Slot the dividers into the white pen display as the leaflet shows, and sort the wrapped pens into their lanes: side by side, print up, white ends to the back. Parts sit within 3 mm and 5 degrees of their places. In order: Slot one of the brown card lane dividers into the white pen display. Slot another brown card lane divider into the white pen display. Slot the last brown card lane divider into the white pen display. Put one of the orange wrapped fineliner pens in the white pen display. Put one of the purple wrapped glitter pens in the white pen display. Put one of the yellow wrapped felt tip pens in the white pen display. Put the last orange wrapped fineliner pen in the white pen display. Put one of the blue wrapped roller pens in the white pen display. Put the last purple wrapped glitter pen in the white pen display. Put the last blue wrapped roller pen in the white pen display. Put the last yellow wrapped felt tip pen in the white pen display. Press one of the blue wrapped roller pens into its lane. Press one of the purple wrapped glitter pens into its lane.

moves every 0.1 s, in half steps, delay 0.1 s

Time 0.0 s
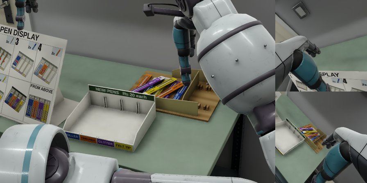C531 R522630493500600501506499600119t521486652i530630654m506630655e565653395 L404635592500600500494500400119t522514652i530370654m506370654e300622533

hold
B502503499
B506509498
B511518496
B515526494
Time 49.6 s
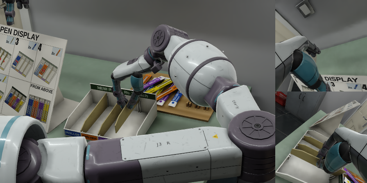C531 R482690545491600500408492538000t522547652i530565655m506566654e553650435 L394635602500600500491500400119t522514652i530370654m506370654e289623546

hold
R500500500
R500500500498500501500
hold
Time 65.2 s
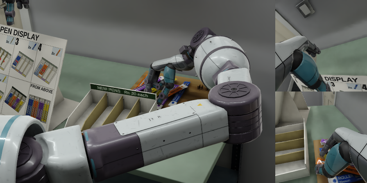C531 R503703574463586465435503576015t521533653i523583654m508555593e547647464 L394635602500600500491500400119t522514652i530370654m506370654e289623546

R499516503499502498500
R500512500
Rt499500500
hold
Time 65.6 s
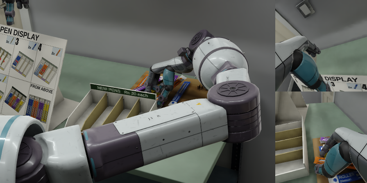C531 R503704574464586465436504576015t523533653i523583654m508555593e547648464 L394634602500600500491500400119t522514652i530370654m506370654e289623546

Rt498504500i500498501
Rt498505500i500496501
Rt498506500
Rt498507499i501493499
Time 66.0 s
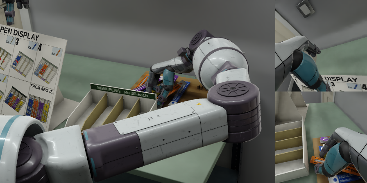C531 R503704574464586465436504576012t524535654i523580656m508555593e547648464 L394635602500600500491500400119t522514652i530370654m506370654e289623546

Rt498507499i501492499
Rt498503500i501496500
Rt499506498i501496499m500500499
Rt499512496i501491497m500500496
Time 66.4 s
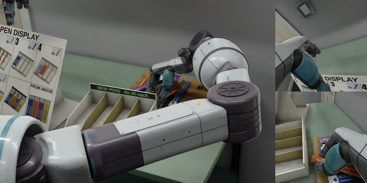C531 R503705574464586465436504576008t523537654i524576655m508555593e547648464 L394635602500600500491500400119t522514652i530370654m506370654e289623546

R500502500t500516495i502487495
Rt500512497i501490497m500500496
Rt501513496i502489496m500500496
Rt501514496m500500496
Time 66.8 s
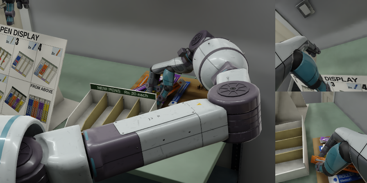C531 R503705574464586465436504576005t522539653i524574654m509555587e547648464 L394635602500600500491500400119t522514652i530370654m506370654e289623546

Rt501512497i501491497m500500496
Rt501507498i501495499m500500496
Rt501506499i500497500m500500496
R500500500i500496499m500500496
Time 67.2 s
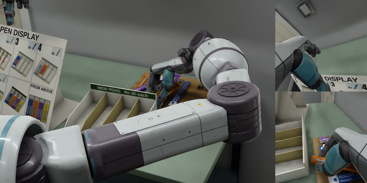C531 R503705574464586465436504576006t522539653i524576655m509555582e547648464 L394635602500600500491500400119t522514652i530370654m506370654e289623546

R500496500m500501497
R500492500
R501490502
R501490504
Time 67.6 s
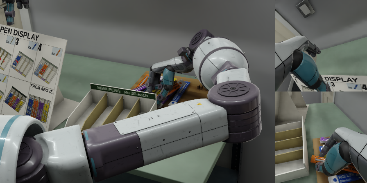C531 R503704574464586465436504576006t522539653i524576655m509556579e547647464 L394635602500600500491500400119t522514652i530370654m506370654e289623546

R501488504
R502484506
R503480505
R505478507
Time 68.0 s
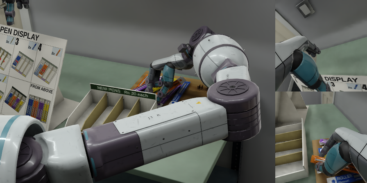C531 R504700575464586465435504576006t522539653i524576655m509556579e547646465 L394635602500600500491500400119t522514652i530370654m506370654e289623546

R505476507
R504474509t502506499
R503476508
R502482506
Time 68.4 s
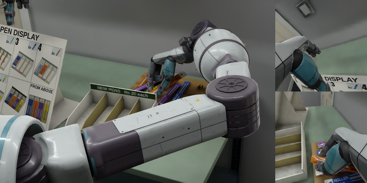C531 R504695577464586465436504576006t522539653i524576655m509556579e546645466 L394635602500600500491500400119t522514652i530370654m506370654e289623546

hold
hold
hold
R515500497500486500500
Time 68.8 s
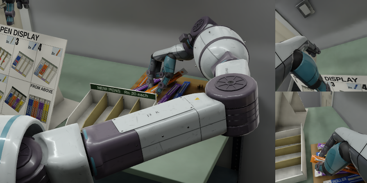C531 R505694577464586465436504576006t523539653i524576655m509556579e546644466 L394635602500600500491500400119t522514652i530370654m506370654e289623546

R533500492500470500500e488504535 Le500500500
R553500485499452498500t503507498e478502556
R568502480498438497500t503508497i501493498e469500572
R578498476498426497500t502509497i501492498
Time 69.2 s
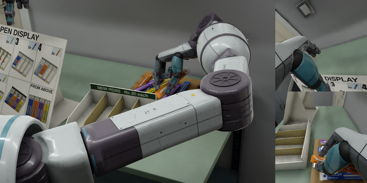C531 R515694574476587457416504554006t524540653i524576655m509556579e542645476 L394635602500600500491500400119t522514652i530370654m506370654e289622546

R580498474498424497500t502510497i502490497m500500499
R563496479498438497500t502512497i502489497
R545498484498456497500t502513496i502488496
R534498486498464497500
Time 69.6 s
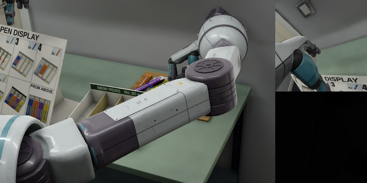C531 R529694569497587452401505515005t524540653i524576655m509556579e536644488 L394635602500600500491500400119t522514652i530370654m506370654e289623546

R533500487499466498500i501488496e481484532
R534502489499466498500e474458530 Le500500500
R535500488499466498500e468434532 Le500500500
R537496484499464496500e465424534
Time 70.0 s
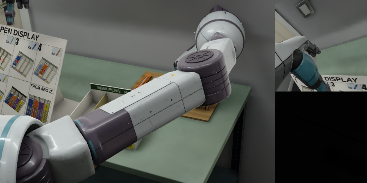C531 R536695567509588452400505492005t524540653i524575654m509556579e532637494 L394635602500600500491499400119t522514652i530370654m506370654e289623546

R539496483501464497500e466434528
R542498483501462497500e465442527
R554500480501452497500e470452523
R567504474501440497500e481462508
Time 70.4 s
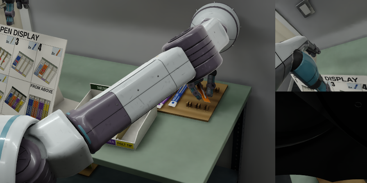C531 R544695564520588457405507470005t524540653i524575654m509556579e526627497 L394635602500600500491500400119t522514652i530370654m506370654e289623546

R560522474500446500500e494484499
R541542482500462500500
R520550491499480498500
R508544497
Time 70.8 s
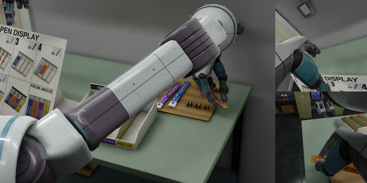C531 R555702560533588466420507441005t524540653i524575654m509556579e525624498 L394635602500600500491500400119t522514652i530370654m506370654e289623546

R502528499t502512497i501489497
Rt502507499i501494499
R500500500502498499500t501505499i500496499
hold
